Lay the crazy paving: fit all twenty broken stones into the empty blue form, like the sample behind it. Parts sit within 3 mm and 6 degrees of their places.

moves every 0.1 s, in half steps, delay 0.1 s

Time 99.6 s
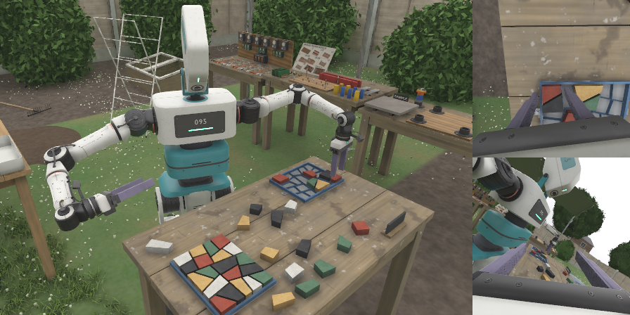C528 R423660507580485558547455424128e337655534 L617707603500600500432500427068e573631664

R523536536425476476500e519500476
R520536530428474475500e519498476
R515538526430472476500e519496476
R511536520431470474500e516492479
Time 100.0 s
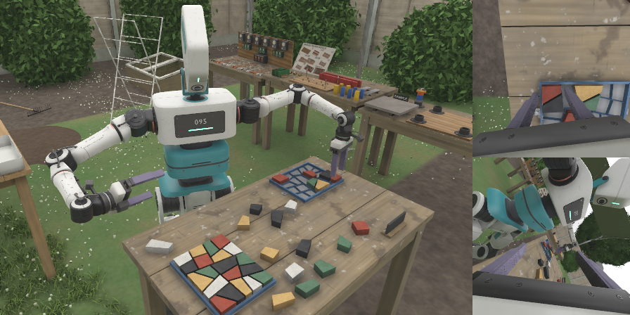C528 R428669516567513573543413477128e341655529 L617707603500600500432500427068e573631664

R507534514435466474500e518492477
R506534507439464476500e518490477
R504532502441464475500e518490479
R502530496443462475500e517490481
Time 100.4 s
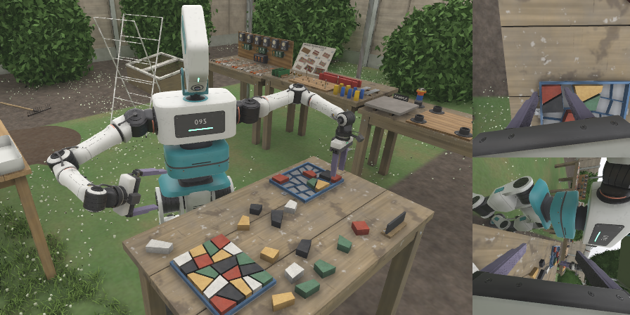C528 R430676518552539576524408531128e345653524 L617707603500600500432500427068e573631664

R501528492445460476500e518486479
R501526487448460480500e518484479
R499522482451458481500e517484481
R498518480453458482500e519488482
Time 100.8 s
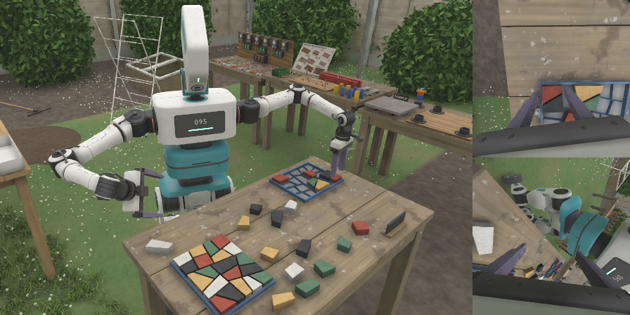C528 R430682516538561569494427568128e348651520 L617707603500600500432500427068e573631664

R499516478457458484500e515486485
R500514476458458486500e515484485
R499510473462458488500e515482485
R499508471463460490500
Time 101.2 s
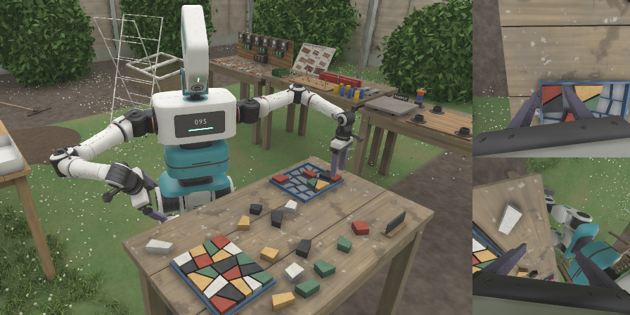C528 R430685511526578557462454580128e352648516 L617707603500600500432500427068e573631664

R498504469465462491500
R498502469468462493500e514484489
R500500470469462495500e514482489
R500498470471464496500e510484491
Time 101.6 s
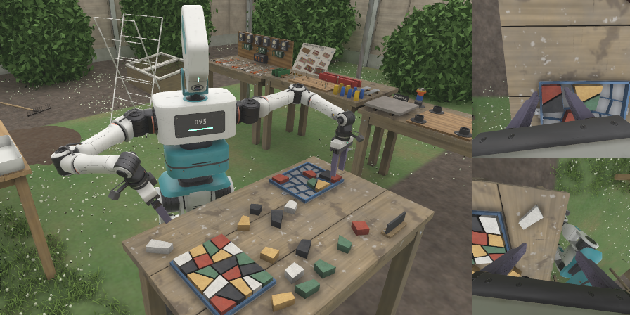C528 R429686505517588543439475575128e355644514 L617706603500600500432500427068e573631664

R499496471475466498500e510484491
R499494471477468499500
R501492472477470499500
R500492474478472499500
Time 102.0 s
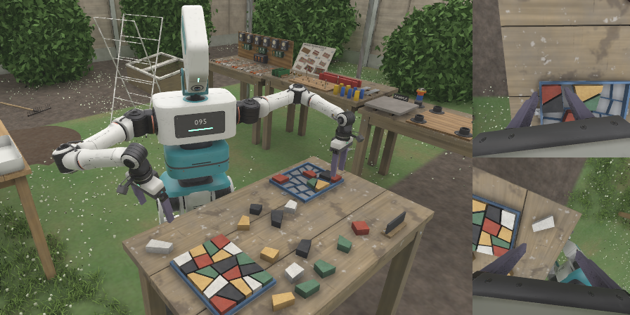C528 R429685499510595528421490560128e358641512 L617707603500600500432500427068e573631664

R500490476480472502500
R501490478481474503500e509482493
R502490479484478502500 L500500500e500498500
R502490481487480501500
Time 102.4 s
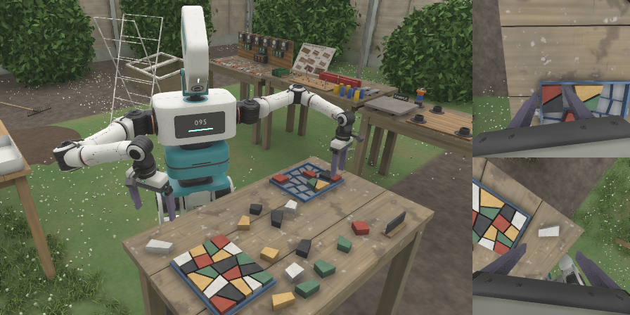C528 R430683493504599513409498541128e360638510 L617707603500600500432500427068e573631664

R501492483488482502500
R500494485490484502500
R502492486490486502500
R500492489490490502500
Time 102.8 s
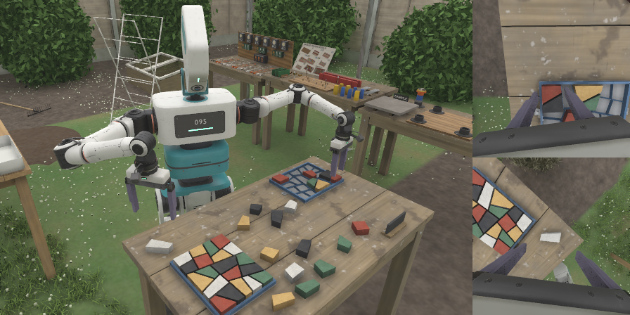C528 R430681489502600506404500529128e361636510 L617707603500600500432500427068e573631664

R500494491493492501500
R501496494495492502500
R501498494
R499498497497498501500
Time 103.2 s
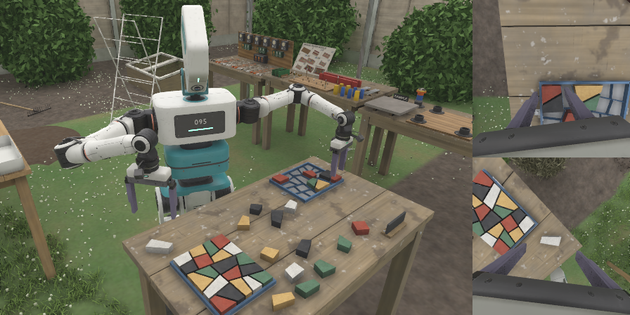C528 R430680487500600501403500523128e362635509 L617707603500600500432500427068e573631664

hold
R500500500
hold
hold
R500528500501504498472e492496503
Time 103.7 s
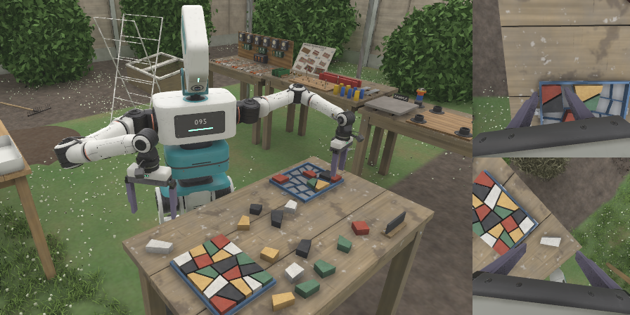C528 R430680487500600500402500522128e362635509 L617707603500600500432500427068e573631664

R500558500501510498500e486502507
R500590500502514501500
R501610503502514501500
R501604503500510500500
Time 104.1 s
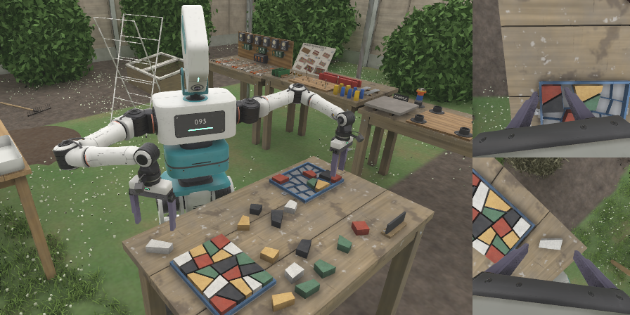C528 R430692487500600500404500528117e360637510 L617707603500600500432500427068e573630664

R500580500499506497500
R500550500
R500526500
R500510500
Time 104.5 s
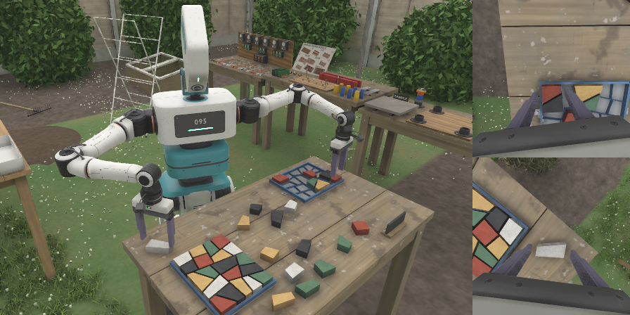C528 R430710487501600501406500533100e359644511 L617706603500600500432500427068e573630664

hold
R500500500
hold
R500502500
R502512501
R502522501
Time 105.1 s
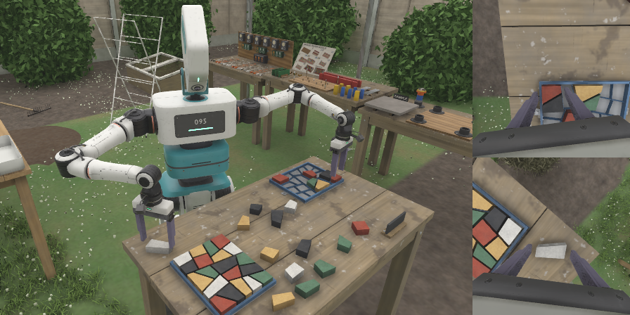C528 R430711487501600501406501533100e359645512 L617707603500600500432500427068e573630664

R502522501
R501518498
R501510498
hold
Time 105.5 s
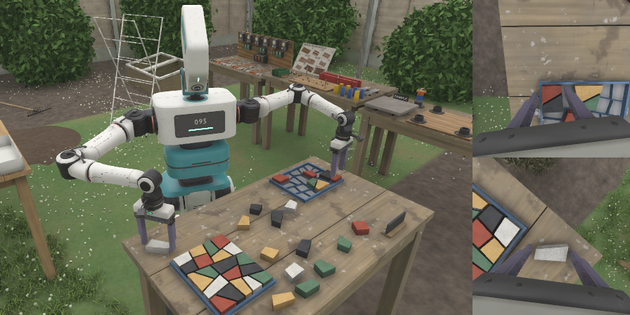C528 R430715487501600501406500533100e359647512 L617707603500600500432500427068e573630664

hold
R500500500500500500460
R500500500500500500460
R500500500500500500460
hold
R500500500500500500460
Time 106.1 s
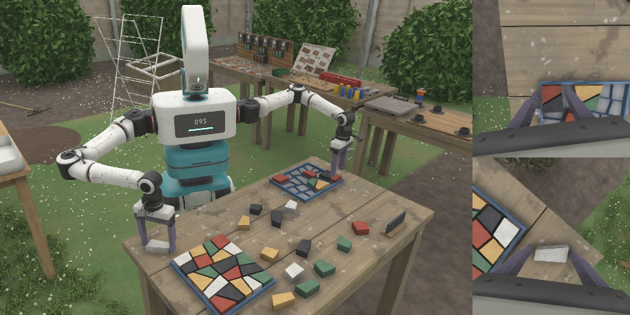C528 R430716487501600501406500533094e359647512 L617707603500600500432500427068e573630664

R500500500500500500490
R500496500500500500490
R500482500500500500490
R500466500
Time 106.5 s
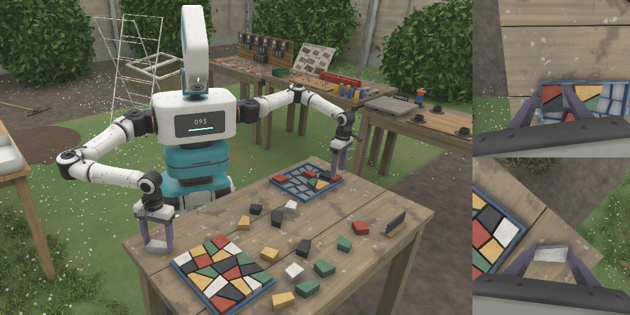C528 R430715487501600501406500533081e359647512 L617707603500600500432500427068e573630664

R500454500
R500448500
R498450499
R500458500
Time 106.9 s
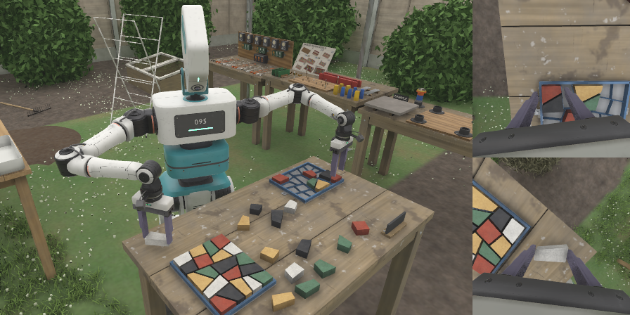C528 R430707487501600500406501533081e359644511 L617707603500600500432500427068e573630664

R500476500
hold
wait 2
B500500503
B499500508
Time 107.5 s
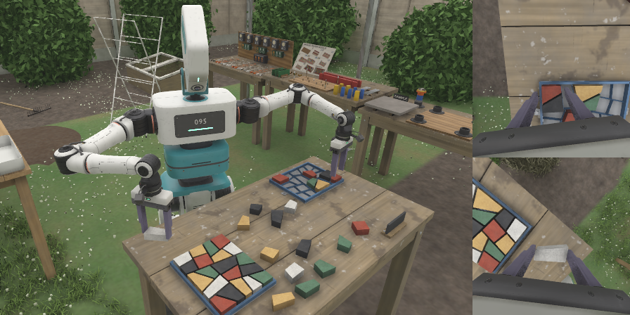C528 R430701487501600501406500533081e359642511 L617707603500600500432500427068e573630664

B499500514
B499500520
R502498501 L499500502 B499500526
R503498499 B499500532
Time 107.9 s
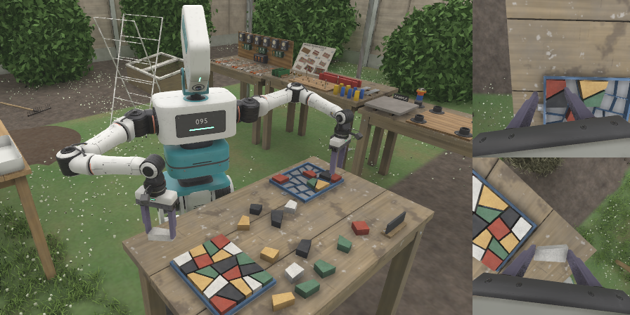C528 R435701487501600501404500529081e363642508 L617706610500600500435500424068e571630669

B498500537
B498500542
L501500503 B498500547
B498500552
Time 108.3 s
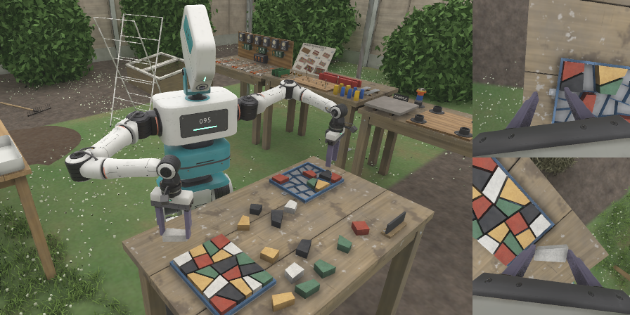C528 R448701486500600501402500518081e374642499 L616706629500600500444500417068e563630682

B497500557
R502498501 B497500561
B497500565
B497499568
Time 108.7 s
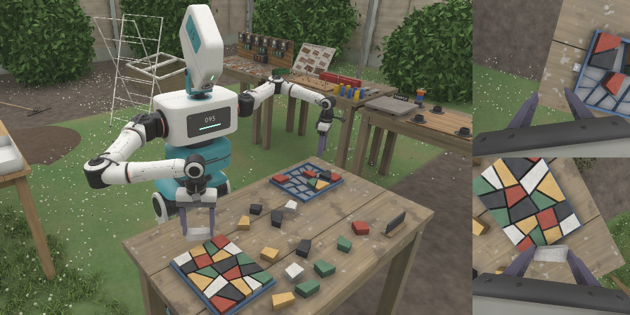C528 R469701489500600501400500501081e394642489 L609706658500600500458500409068e548630701

B497499572
B497500575
L499500502 B497500578
B496500580
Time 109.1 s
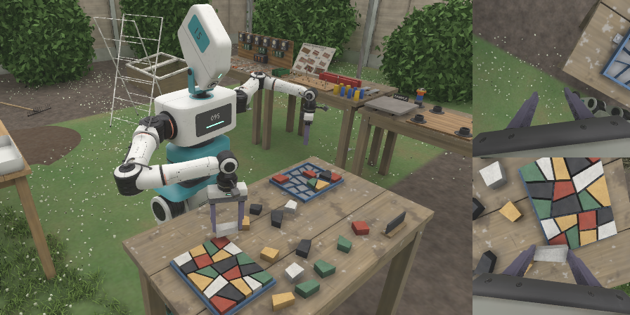C528 R494701496500600501402500480081e421642480 L594706692500600500479500402068e525630721

B496500582
B496500583
B496499584
B496499585
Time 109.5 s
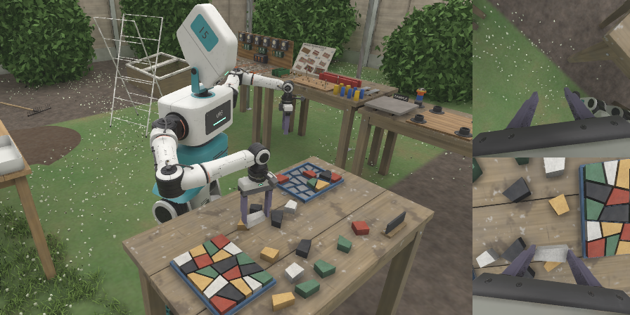C528 R516701509500600501409500459081e452642478 L572706722500600500501500400068e494630737

B497500585
B497500585
B496500585
B496500584
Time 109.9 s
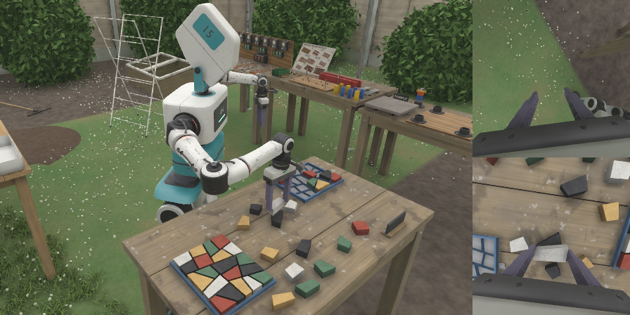C528 R541701534500600501424500435081e485642484 L534707754500600500529500404068e459630745

B496500583
B496499581
B497499578
B497500576
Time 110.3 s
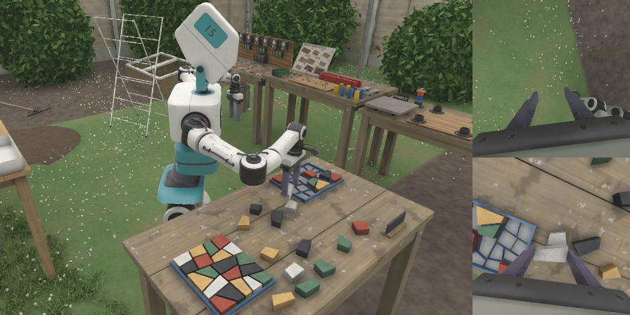C528 R556701560499600501443500418081e514642498 L494707771500600500552500415068e424630744

B497500573
B497500570
B497500566
B497500562
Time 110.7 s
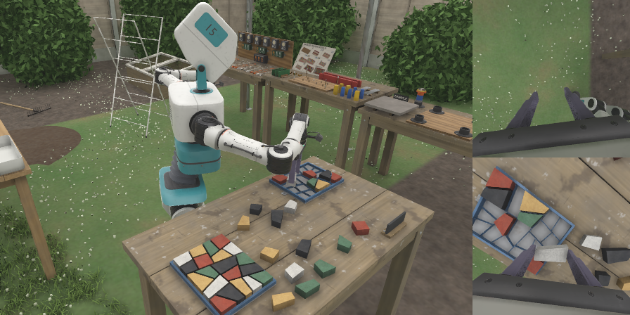C528 R564701586499600500463500407081e537642516 L456707778501600500570500429068e394630736

B497500558
B498500554
B498500549
L503500499 B498500544
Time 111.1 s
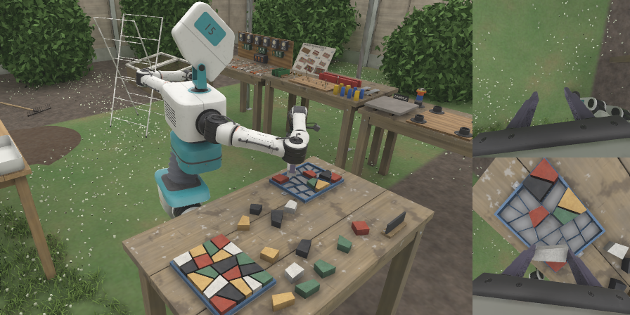C528 R565701607499600500480500402081e552642534 L425706777500600500582500442068e371630724

B498500539
R499498497 B498500534
B499500528
B499500522
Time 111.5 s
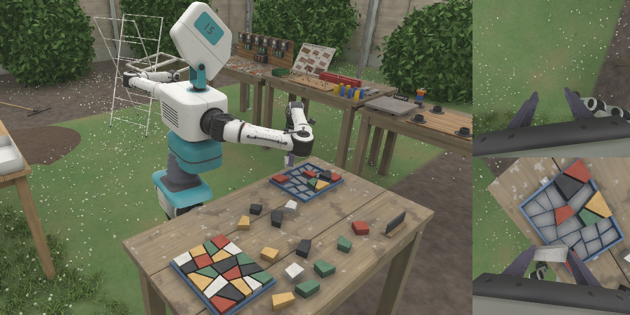C528 R564701622499600500492500400081e560642547 L405707773500600500588500453068e357630715

L502500501 B499500516
R501500498 L504500502 B499500511
L502500501
hold
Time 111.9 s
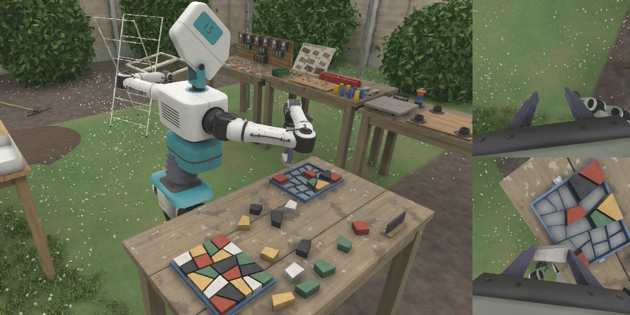C528 R563701628499600500497500400081e562642553 L396707771500600500590500457068e352630710

hold
hold
R509498493500518500500
R520498485500538500500
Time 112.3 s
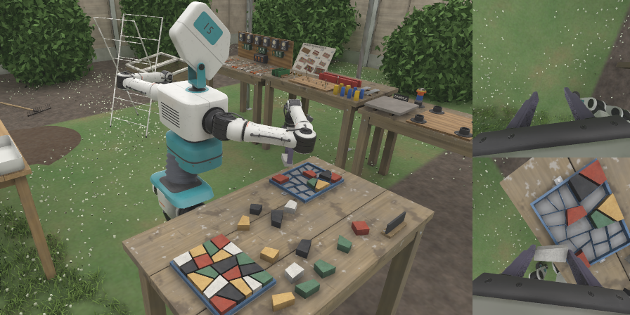C528 R563701628499600500497500400081e562642553 L396707771500600500590500457068e352630710

R533498473500558500500
R541498466500576500500
R547500462500586500500
R550500461498590499500
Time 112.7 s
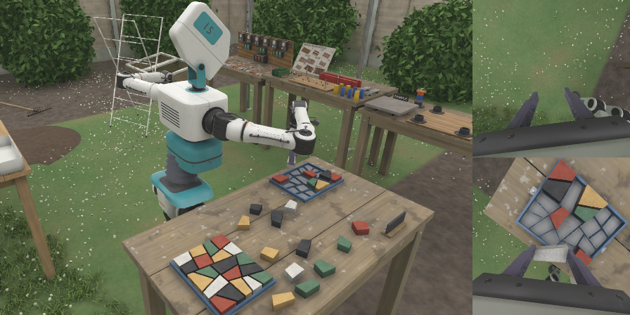C528 R570701622499600501457500410081e561642548 L396707771500600500590500457068e352630710

R550498461498592499500
R550498461500592500500
R551498459501592498500
R550498461501592498500
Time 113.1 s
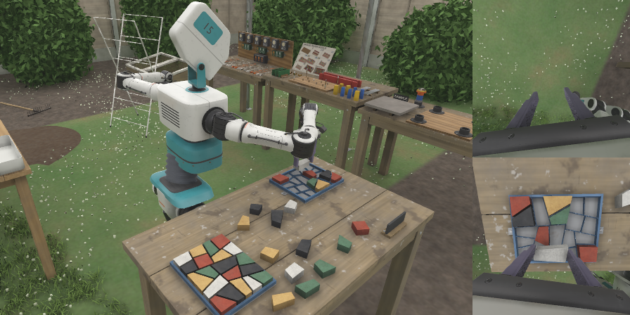C528 R581701614500600500409500458081e559642542 L396707771500600500590500457068e352630710

R550498461500592500500e494494484
R550500461500592500500e495494487
R548502460498590499500e496496489
R545504463498586499500e497496492
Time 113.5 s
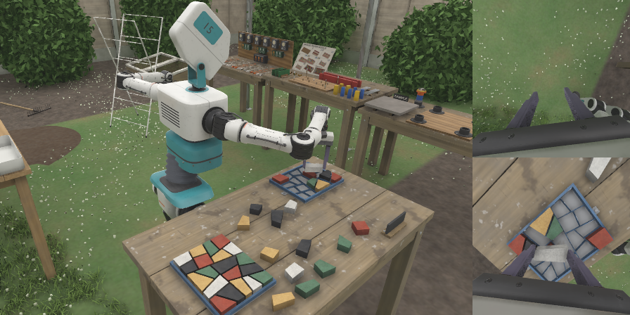C528 R592701605500600501403500526081e558641538 L396706771500600500590500457068e352630710

R537506470500570500500
R527510477500552500500
R516512487500528500500
R506514496
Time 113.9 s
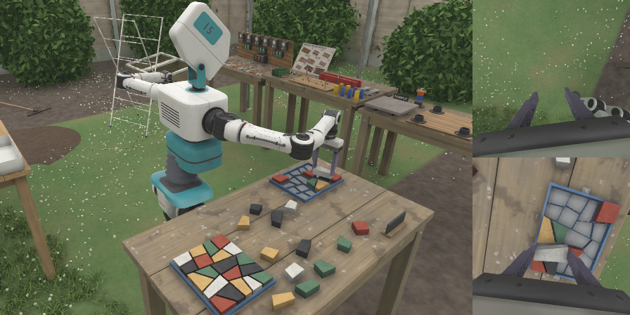C528 R600703598499600500430500572081e557641537 L396706771500600500590500457068e352630710

hold
R497502501
hold
hold
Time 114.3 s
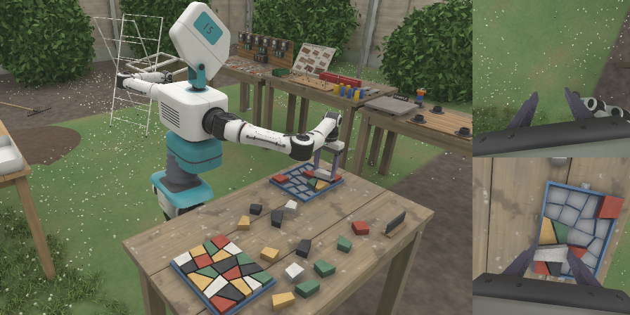C528 R601705598500600500433500574081e557641537 L396706771500600500590500457068e352630710

R500506504
R501514507500502500500
R500524504
R499530502
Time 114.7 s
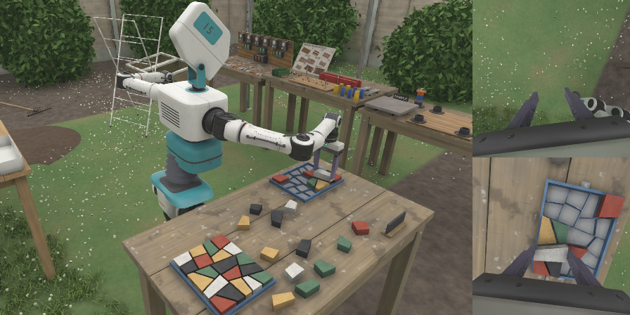C528 R601707598500600500433500574081e557642537 L396707771500600500590500457068e352630710

R499526502
R499516502
hold
hold
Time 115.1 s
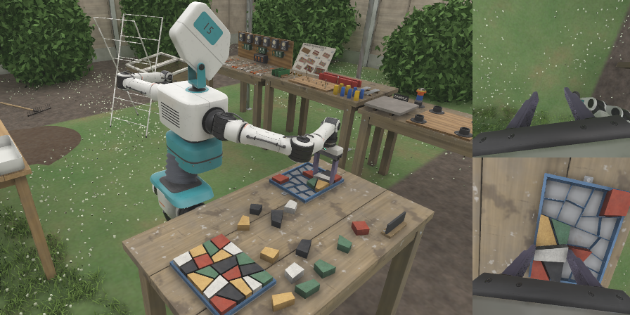C528 R601712599500600500433500575081e557644538 L396706771500600500590500457068e352630710

R498500499500500500510
hold
hold
hold
R500500500
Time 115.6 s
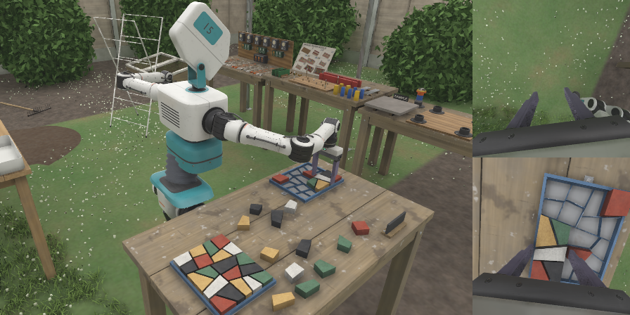C528 R601712599500600500433500575091e557644537 L396707771500600500590500457068e352630710

hold
R501498498
R503482488500508500500
R507466473500522500500
R513468440500546500500
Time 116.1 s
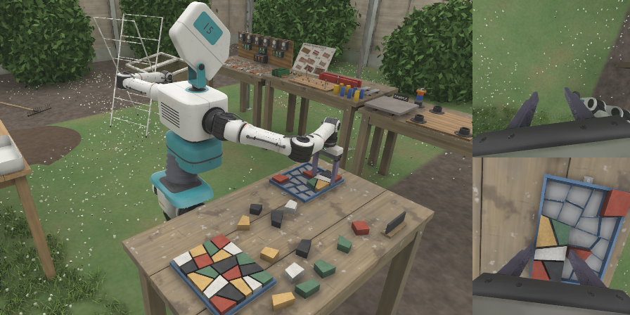C528 R601711598500600500435500576091e557643537 L396707771500600500590500457068e352630710

R519478410500570500500
R523490392500584500500
R524498388500588500500
R525500387500588500500
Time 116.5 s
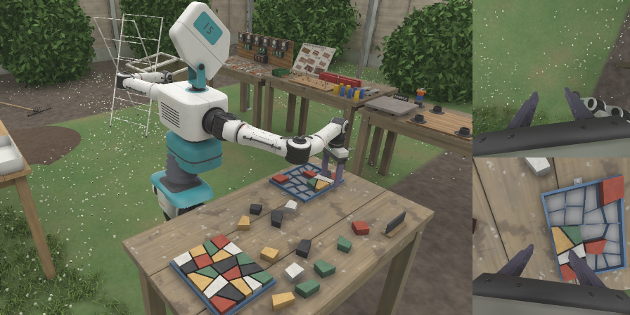C528 R604706584500600500469500595091e552641527 L396707771500600500590500457068e352630710

R525500387500588500500
R526500385500588500500
R526500385497590501500
R525500387497590501500
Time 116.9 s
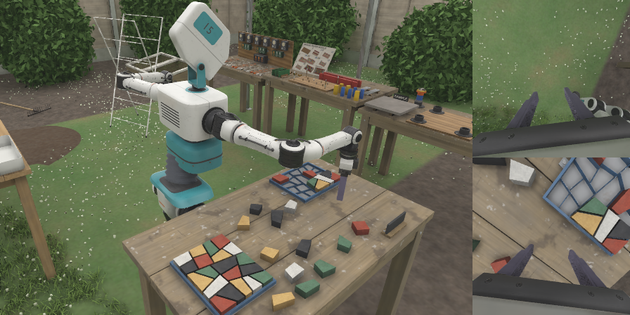C528 R610706556500600501542499591091e545639518 L396707771500600500590500457068e352630710

R524500388498588499500
R524500388498586499500
R524500395498582499500
R520500415498566499500
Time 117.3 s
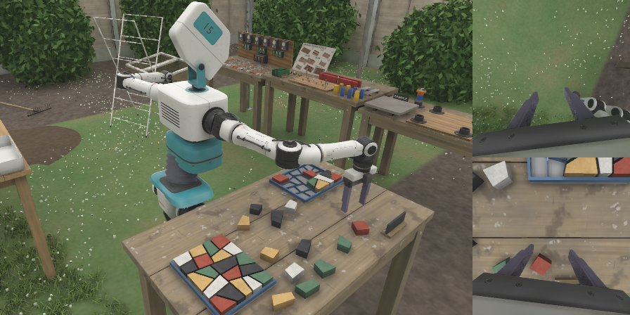C528 R616706531500600500590500544091e542638515 L396707771500600500590500457068e352630710

R514502438498548499500
R507508468498526499500
R504514491
hold
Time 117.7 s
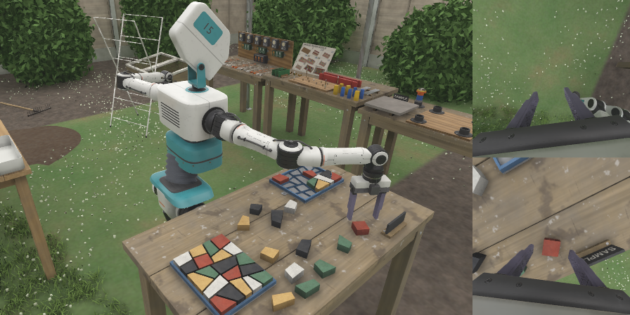C528 R619706517500600500600500507091e544638516 L396706771500600500590500457068e352630710

hold
R500500500
hold
R500502500500500500478
R499512497
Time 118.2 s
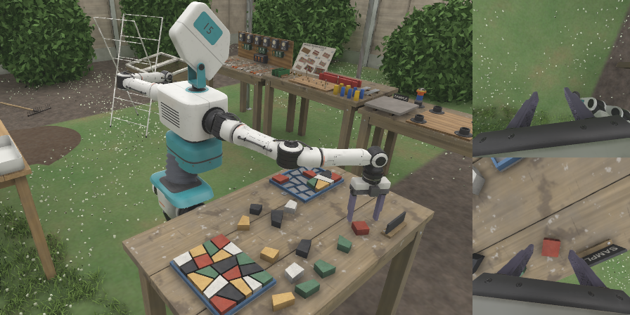C528 R619708517500600500600500508091e544639517 L396707771500600500590500457068e352630710

R500522496500498500500
R500530496
R500532500
R500524500
